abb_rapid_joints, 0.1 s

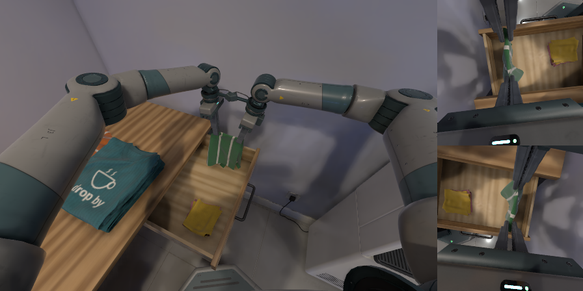R joints 82 38 -89 101 -98 75 1, 637 -149 917, 10 18 -98, 88 -48 0, 10. L joints 88 4 -100 61 100 -77 -63, 697 -51 913, -7 -10 -99, -88 47 1, 3. Torso joints 732. Base. Head -5 48. Camera 136 -9 1454, 66 -6 -75, -9 -100 0
T_ROB_R: MoveAbsJ [81.8,38.2,-89.4,101.0,-98.0,74.8,1.5], vmax, fine, tool0;
T_ROB_R: g_MoveTo 9.9;
T_ROB_L: MoveAbsJ [88.4,3.9,-100.3,60.9,100.0,-77.1,-62.7], vmax, fine, tool0;
T_ROB_L: g_MoveTo 2.7;
Set_torso [731.6];
Set_base [0.0,0.0,0.0];
Set_head [-5.3,48.2];

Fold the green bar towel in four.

T_ROB_R: g_MoveTo 5.4;
T_ROB_L: MoveAbsJ [88.4,3.9,-100.4,60.9,100.0,-77.1,-62.6], vmax, fine, tool0;
T_ROB_L: g_MoveTo 0.0;
Set_base [0.0,-0.1,0.0];
Set_head [-5.9,48.1];
